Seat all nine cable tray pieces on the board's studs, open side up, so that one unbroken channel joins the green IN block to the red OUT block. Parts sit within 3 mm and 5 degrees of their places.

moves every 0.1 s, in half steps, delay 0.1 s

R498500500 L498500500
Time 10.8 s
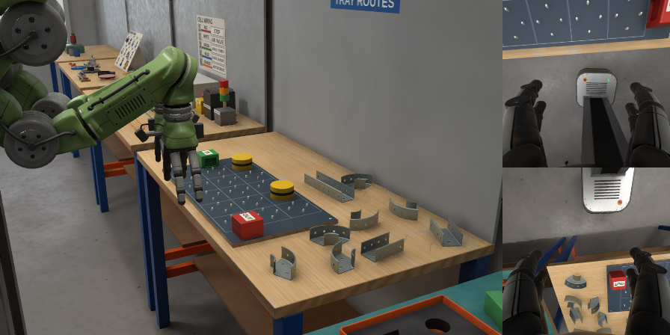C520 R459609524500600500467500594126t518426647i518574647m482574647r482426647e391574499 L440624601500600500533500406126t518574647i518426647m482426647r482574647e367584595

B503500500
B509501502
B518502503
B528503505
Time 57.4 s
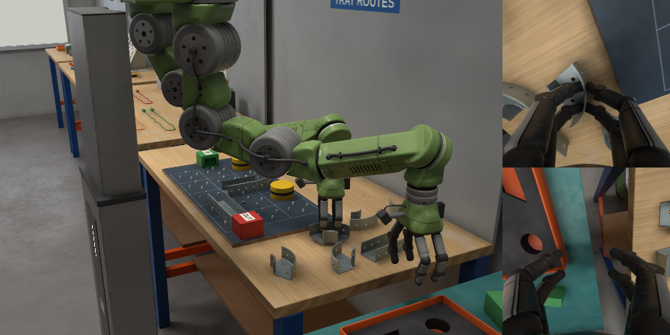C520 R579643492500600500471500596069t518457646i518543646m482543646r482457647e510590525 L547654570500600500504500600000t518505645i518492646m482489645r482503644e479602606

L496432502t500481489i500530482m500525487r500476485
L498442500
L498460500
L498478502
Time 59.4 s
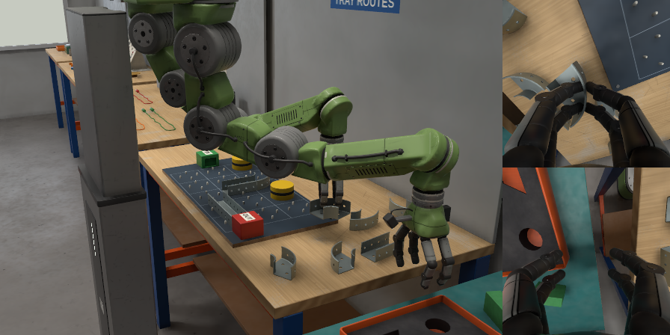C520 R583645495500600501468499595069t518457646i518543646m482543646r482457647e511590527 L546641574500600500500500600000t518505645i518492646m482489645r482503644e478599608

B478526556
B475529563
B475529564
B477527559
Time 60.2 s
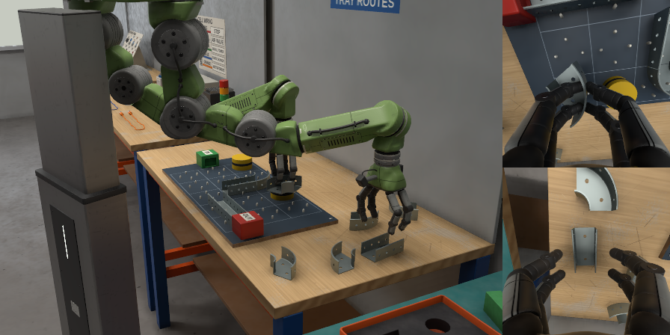C520 R576644549500600500443500582069t518457646i518543646m482543646r482457647e500590559 L518640614500600500472500596000t518505645i518492646m482489645r482503644e445598627

L502500496
hold
hold
hold
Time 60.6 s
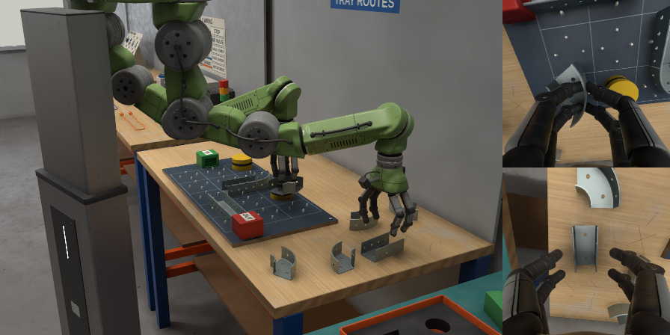C520 R577645548500600500443500582069t518457646i518543646m482543646r482457647e500590558 L519641613500600500473500596000t518505645i518492646m482489645r482503644e445599627

hold
hold
hold
L494498501500498500500
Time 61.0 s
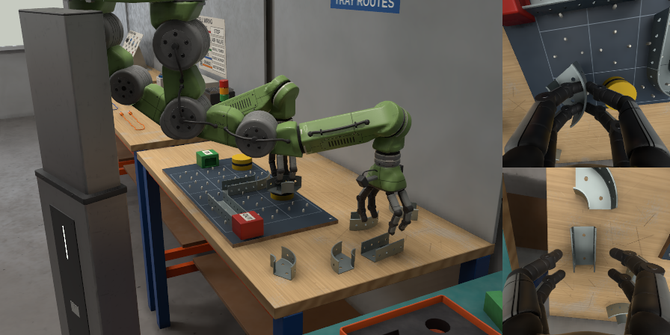C520 R576644548500600500443500582069t518457646i518543646m482543646r482457647e500590558 L519640614500600500473500596000t518505645i518492646m482489645r482503644e445599627

L481498506500492500500
L456500516500480498500
L429500526498468498500
L402502538498454498500
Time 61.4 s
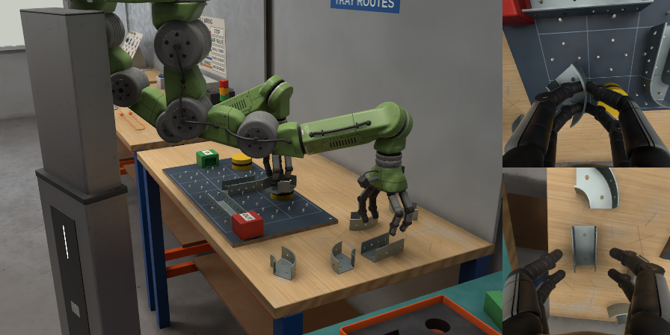C520 R577645548500600500443500582069t518457646i518543646m482543646r482457647e500590558 L511641617501600500460501591000t518505645i518492646m482489645r482503644e438604629

L384502544498444500500
L375504547498438500500
L375502547498438500500
L377504547498438502500
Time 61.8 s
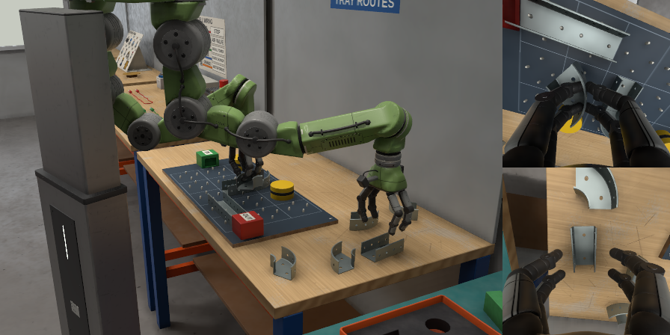C520 R576644548500600500443500582069t518457646i518543646m482543646r482457647e500590558 L486641626504600499425504566000t518505645i518492646m482489645r482503644e413609634

L382508546498440502500
L400520537500450502500
L423532527500462502500
L454542518500478502500
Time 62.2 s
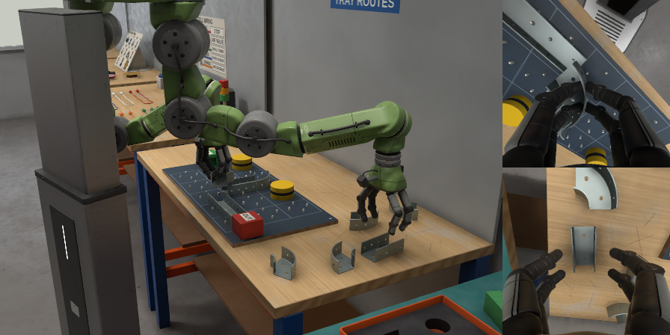C520 R576644548500600500443500582069t518457646i518543646m482543646r482457647e501590558 L465645634505600499406505535000t518505645i518492646m482489645r482503644e391613636

L477544508500490502500
L492534503
L496520502t500480488i500531480r500478487
hold
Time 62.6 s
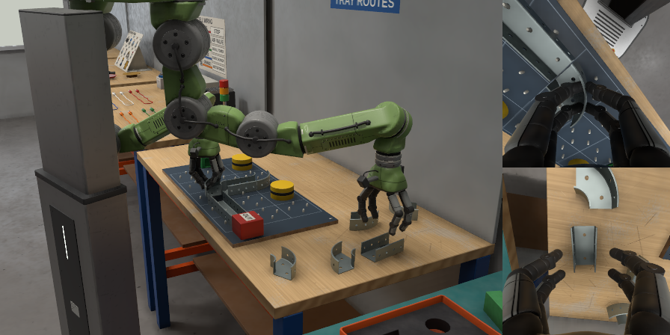C520 R577645548500600500443500582069t518457646i518543646m482543646r482457647e501590558 L462652636504600499405504530000t518505645i518492646m482489645r482503644e388617637

hold
hold
hold
R498510498 L500500500
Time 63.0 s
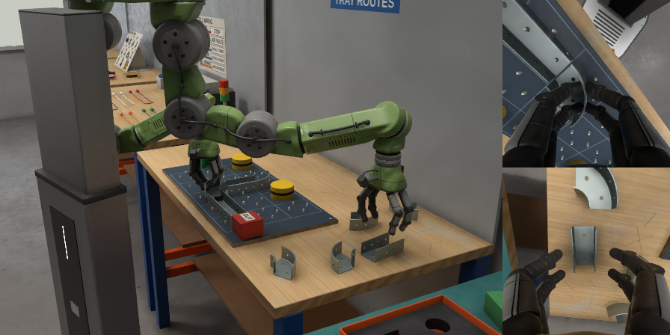C520 R576644548500600500443500582069t518457646i518543646m482543646r482457647e500590558 L462652635504600499405504530000t518505645i518492646m482489645r482503644e388617637

R498524496500502500500 L502502498
R496538496 L502504498
R496546496t500503500i500497500m500497500r500503500 L500504500500498500500
R498544498t500504500i500494500m500495500r500505500 L498508500
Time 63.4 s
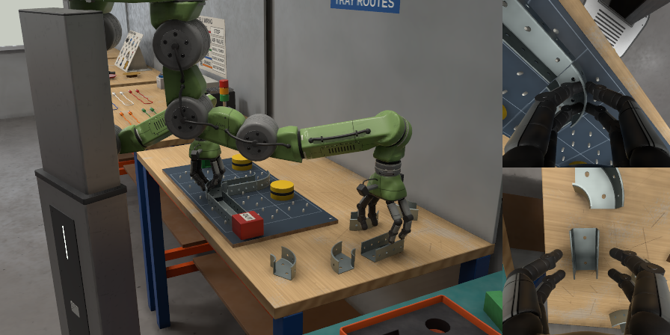C520 R576652547499600500444499583068t518458646i518543646m482543647r482457647e500593558 L463653635503600499405504530000t518505645i518492646m482489645r482503644e388617637

R498536500t500510500i500485499m500485499r500515499 L498512500
R496522500t500504500i500496500m500496500r500504500 L498512500
R498510500t500504500i500495500m500495500r500505500 L498512500
R498504500t500512498i500486497m500485497r500515497 L496510500
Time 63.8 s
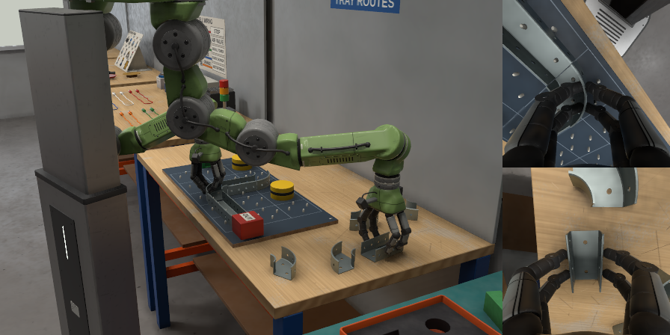C520 R576658547500600500444500583053t518465646i518534646m482534646r482466646e500595558 L463656635503600499405504530000t518505645i518492646m482489645r482503644e388618637

Rt500520495i500473492m500473492r500527492
R498500500t500523493i500468489m500468489r500532489 L496502500
hold
hold
hold
